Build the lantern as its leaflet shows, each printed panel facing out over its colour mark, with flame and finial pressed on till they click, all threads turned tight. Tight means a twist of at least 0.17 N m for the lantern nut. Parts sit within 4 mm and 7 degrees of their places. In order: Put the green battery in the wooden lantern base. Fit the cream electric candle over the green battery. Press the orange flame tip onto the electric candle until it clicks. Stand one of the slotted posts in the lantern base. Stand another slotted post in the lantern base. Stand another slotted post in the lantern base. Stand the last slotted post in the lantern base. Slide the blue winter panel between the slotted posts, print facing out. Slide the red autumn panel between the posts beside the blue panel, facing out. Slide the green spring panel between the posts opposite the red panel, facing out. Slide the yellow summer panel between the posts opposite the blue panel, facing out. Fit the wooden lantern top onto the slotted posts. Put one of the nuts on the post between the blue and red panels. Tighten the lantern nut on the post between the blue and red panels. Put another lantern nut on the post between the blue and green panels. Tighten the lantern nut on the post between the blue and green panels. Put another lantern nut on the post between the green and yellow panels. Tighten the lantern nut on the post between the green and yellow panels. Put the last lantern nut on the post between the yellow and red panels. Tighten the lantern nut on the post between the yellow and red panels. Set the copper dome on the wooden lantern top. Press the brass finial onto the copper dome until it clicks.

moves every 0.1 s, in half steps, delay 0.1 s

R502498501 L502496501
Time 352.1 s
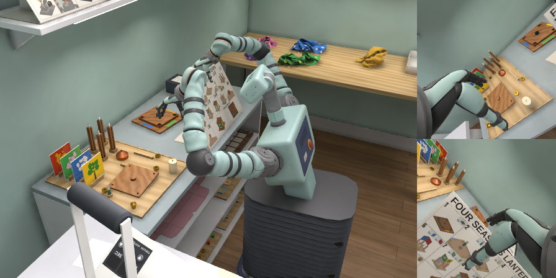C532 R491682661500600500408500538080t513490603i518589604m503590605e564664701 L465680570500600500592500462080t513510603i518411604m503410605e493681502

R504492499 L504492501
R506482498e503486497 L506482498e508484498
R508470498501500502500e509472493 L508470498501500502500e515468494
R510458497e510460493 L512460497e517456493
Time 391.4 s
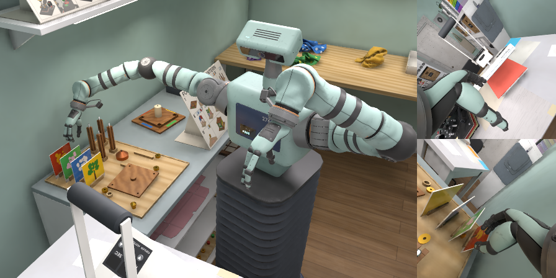C532 R360716592495600494455493411026t513520605i520559605m505559605e440653624 L525627421500600500567500575080t513510603i518411604m503410605e606619439

R486508466504512499500
R488514465503510501500
R490522468502508499500
R492530474500506500500
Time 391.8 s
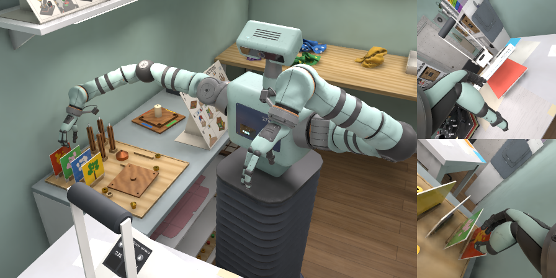C532 R357719585496600497447496415026t513520605i520559605m505559605e437655621 L525627421500600500567500575080t513510603i518411604m503410605e606620439

R494536480
R496542488
R500544493
R501544494
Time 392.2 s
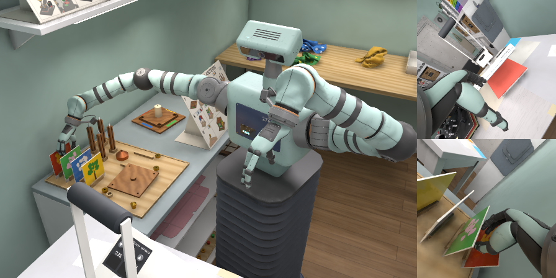C532 R355729581496600497446496416026t513520605i520559605m505559605e435661616 L525627421500600500567500575080t513510603i518411604m503410605e606619439

R502542499
R503540501
R504538499
R503534501
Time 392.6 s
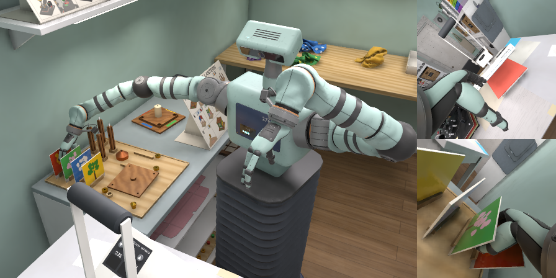C532 R355739581496600497446496416026t513520605i520559605m505559605e434669613 L525627421500600500567500575080t513510603i518411604m503410605e606619439

R503528501
R503524501
R504520499
R503514501
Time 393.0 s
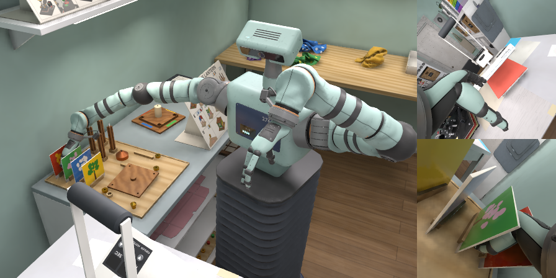C532 R355746581496600497446496416026t513520605i520559605m505559605e434674610 L525627421500600500567500575080t513510603i518411604m503410605e606619439

R503508501
R502504499t500503500i500497500m500497500
Rt500505500i500495500m500495500
Rt500505500i500495500m500495500
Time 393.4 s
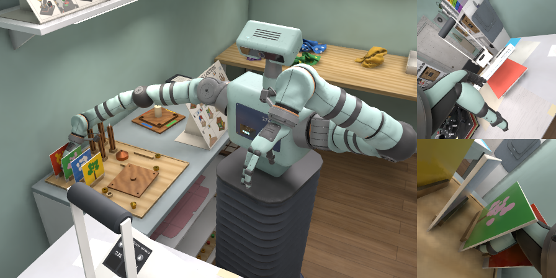C532 R355748581496600497446495416024t513521605i520558605m505558605e434677608 L525627421500600500567500575080t513510603i518411604m503410605e606619439

Rt500505500i500495500m500495500
Rt500505500i500495500m500495500
Rt500505500i500495500m500495500
Rt500505500i500494500m500495500
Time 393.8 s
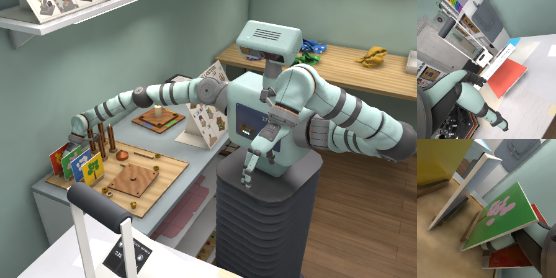C532 R355748581496600497446496416012t513527605i520551606m505551605e434677608 L525627421500600500567500575080t513510603i518411604m503410605e606619439

Rt500501500i500494500m500499500
Rt500504499i500498499m500498499
Rt501512496i499496498m500495497
Rt502519493i498494497m499492496
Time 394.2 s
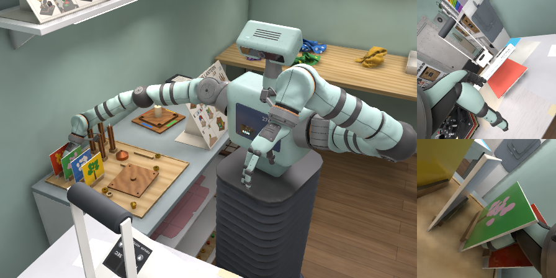C532 R355748581496600497446496416009t513527605i520548606m506550606e434677608 L525627421500600500567500575080t513510603i518411604m503410605e606619439

Rt501515495i498494498m499493497
Ri499493497
Rm500492497
Rt501514495i499492497
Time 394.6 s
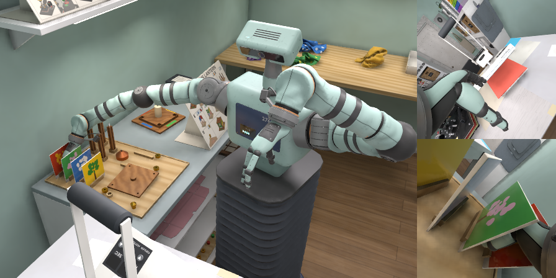C532 R355748581496600497446496416006t513530604i520548605m505549605e434677608 L525627421500600500567500575080t513510603i518411604m503410605e606619439

Rt501515495
hold
Rt501516494
Rm499492496
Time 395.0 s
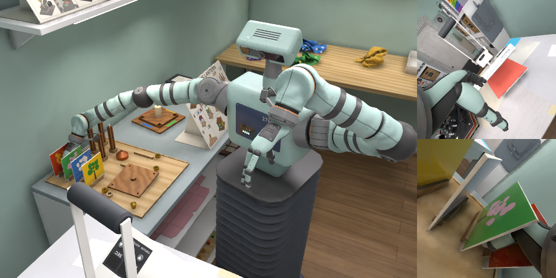C532 R355748581496600497446496416006t513530604i521548605m506549605e434677608 L525627421500600500567500575080t513510603i518411604m503410605e606619439

Rt502516494
R506496501m499491496
Rt502517494i497492497
hold
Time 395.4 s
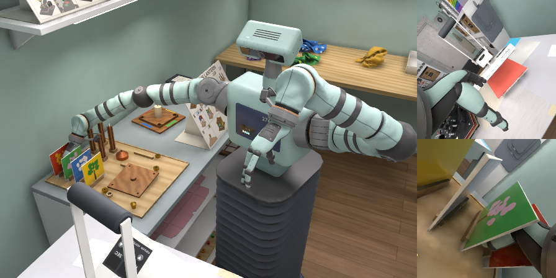C532 R355749581496600497446496416006t513530604i521548605m505549605e434677608 L525627421500600500567500575080t513510603i518411604m503410605e606619439

Rt502517493i498491497
hold
R502492499t502518493i498490496
R503488501t501518493m500491495
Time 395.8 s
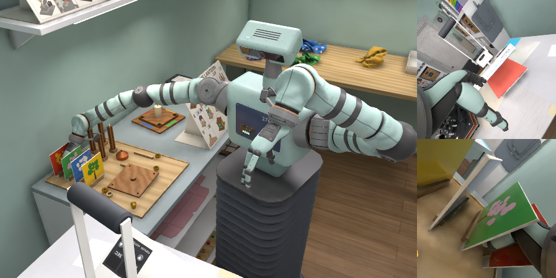C532 R355748581496600497446496416005t513530604i521548605m504549605e434677609 L525627421500600500567500575080t513510603i518411604m503410605e606619439

R504484499
R504478499
R503466501
R503456501
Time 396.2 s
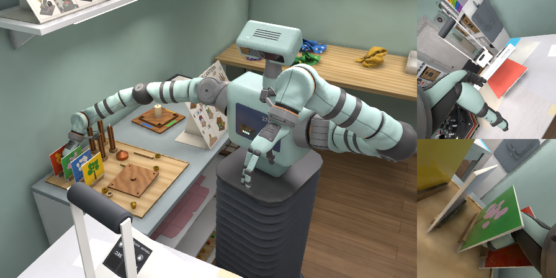C532 R355745581496600497446496416005t513530604i520548605m504549605e434675610 L525627421500600500567500575080t513510603i518411604m503410605e606619439

R503446501
R504440499
R504438499
R503438501
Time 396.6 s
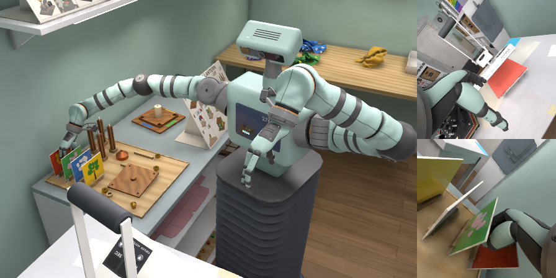C532 R355734581496600498445496416005t513530604i520548605m504549605e434667614 L525627421500600500567500575080t513510603i518411604m503410605e606619439

R503440501
R504446502
R503454501
R503464501
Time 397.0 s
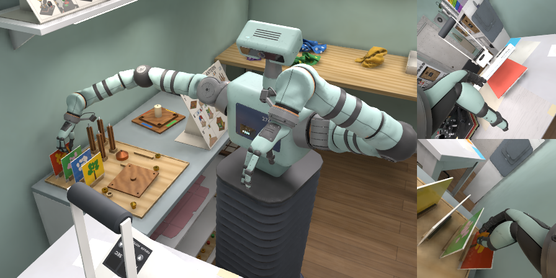C532 R355723581496600497446496416005t513530604i520548605m504549605e435659617 L525627421500600500567500575080t513510603i518411604m503410605e606619439

R503474501
R503482501
hold
R503494501
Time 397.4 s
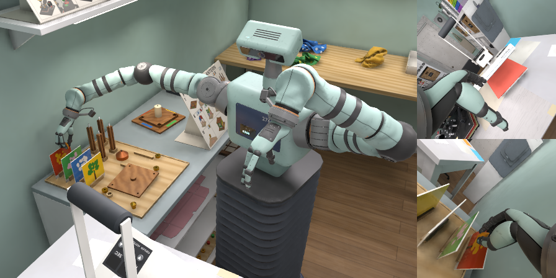C532 R355718581496600497446496416005t513530604i520548605m504549605e436656618 L525627421500600500567500575080t513510603i518411604m503410605e606619439

hold
hold
R514470510500494500500t500518493m500491496
R527444525500488500500
R549446549498486501500
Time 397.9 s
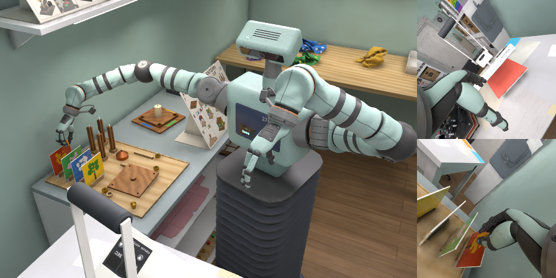C532 R356714582496600497448496415005t513530604i520548605m504549605e437654619 L525627421500600500567500575080t513510603i518411604m503410605e606620439

R567460573498488501500
R574474582497492499500
R573484581
R562490569497502499500
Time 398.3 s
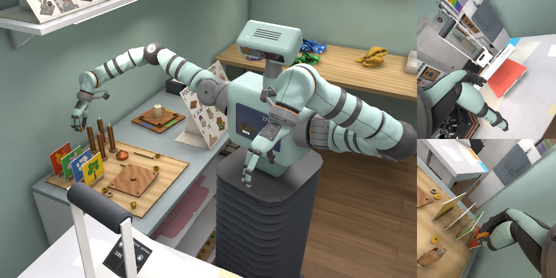C532 R370707598495600496454494411005t512530604i520548605m504549605e446640629 L525627421500600500567500575080t513510603i518411604m503410605e606619439

R549494556
R528496534
hold
hold
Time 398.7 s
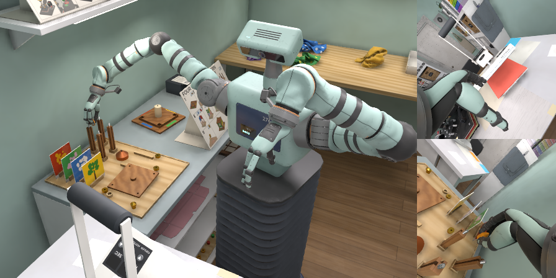C532 R378706607495600495453493412005t512530604i519548605m504549605e452630630 L525627421500600500567500575080t513510603i518411604m503410605e606620439

hold
B499500499
B493500490
R506496501500502500500 B482499473
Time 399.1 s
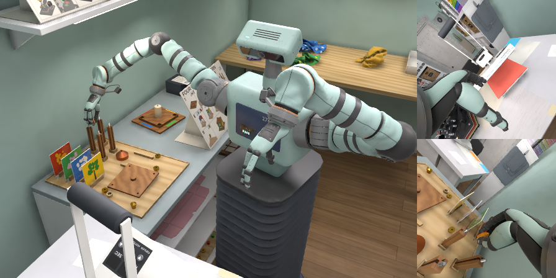C532 R378706608495600495453493412005t512530604i519548605m504549605e452630631 L524627421500600500567500574080t513510603i518411604m503410605e606620439

B470499457
B462499445
B459499441
B461499444
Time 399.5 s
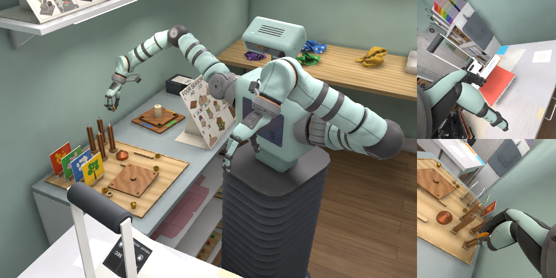C532 R397706643495600496440493420005t512530604i519548605m504549605e471629651 L516627437500600500577500564080t513510603i518411604m503410605e600619443

B468499453
B479500469
B491500487
hold
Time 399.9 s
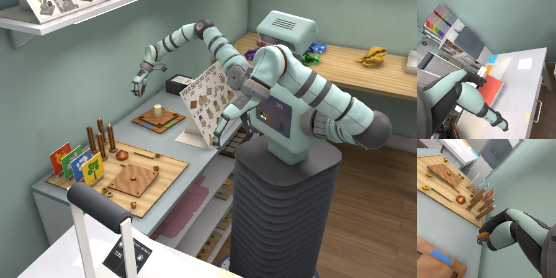C532 R418706670494600495432492428005t512530604i519548605m504549605e494629672 L513626453499600499584501555080t513510603i518411604m503410605e593620448

hold
hold
hold
hold
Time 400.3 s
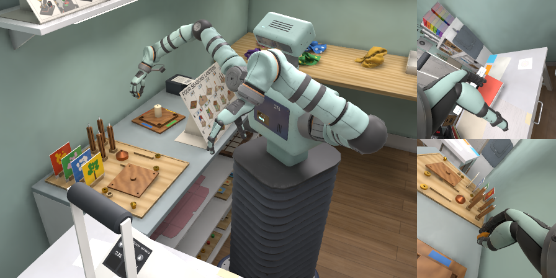C532 R416707669495600496431494428005t512530604i519548605m504549605e495629673 L509627451500600500584500555080t513510603i518411604m503410605e593620448

hold
hold
hold
hold
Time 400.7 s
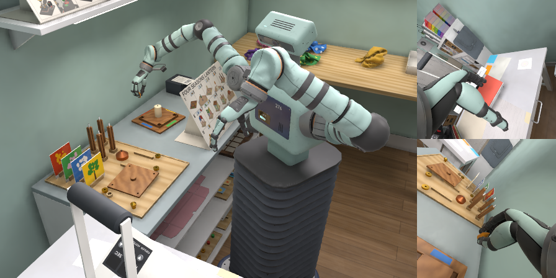C532 R417706670494600496431493428005t512530604i519548605m504549605e495629673 L511627452500600500584500555080t513510603i518411604m503410605e593620448

R522510521500498500500
R545526543500496500500
R559538557500494500500
R562544566500492500500
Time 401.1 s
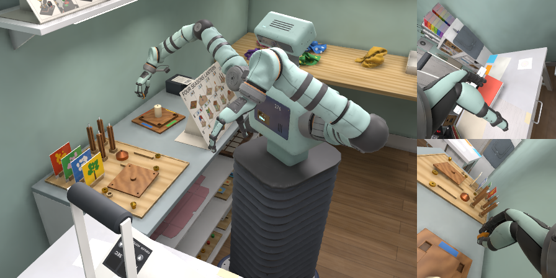C532 R423711676494600496433493426005t512530604i519548605m504549605e495629673 L510627452500600500584500555080t513510603i518411604m503410605e593619448

R558544562500490500500
R548540551500490500500
R531536534501492498500
R520532520501496498500
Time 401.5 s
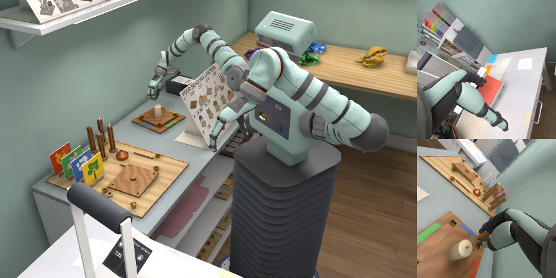C532 R434721689495600495438493422005t512530604i519548605m504549605e494634675 L510627452500600500584500555080t513510603i518411604m503410605e593620448

R511518509
hold
hold
hold
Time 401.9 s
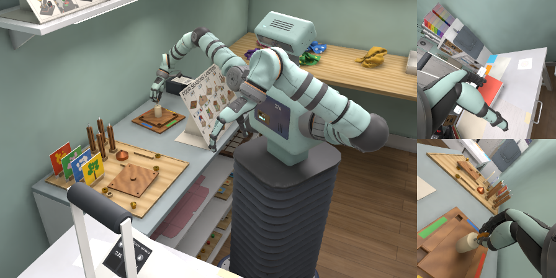C532 R435725690495600495439493421005t512530604i519548605m504549605e493638675 L510627452500600500584500555080t513510603i518411604m503410605e593620448

R504500498
R504506498
R504508498
R503506500
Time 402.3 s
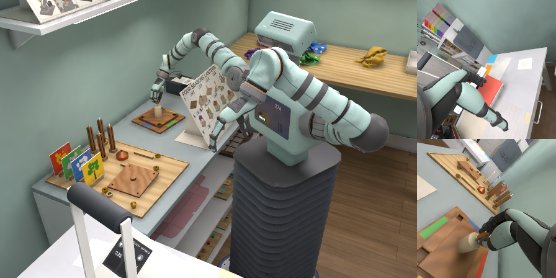C532 R436726690495600495439493421005t512530604i519548605m504549605e493639675 L510627452500600500584500555080t513510603i518411604m503410605e593620448

R503504500
R503502500t503517493i498490496
R503502500
R503502500
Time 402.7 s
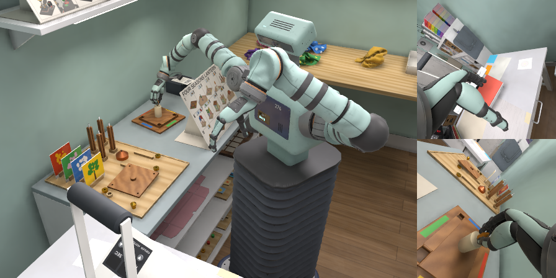C532 R436728690495600495439493421005t512530604i519548605m504549605e492640676 L510627452500600500584500555080t513510603i518411604m503410605e593620448

hold
hold
hold
R504500498
R504502498
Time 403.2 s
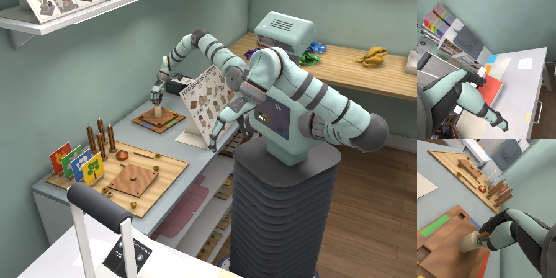C532 R436728690495600495439493421005t512530604i519548605m504549605e492640676 L510627452500600500584500555080t513510603i518411604m503410605e593620448

R501504498
R501506498
R503508500
R502510501
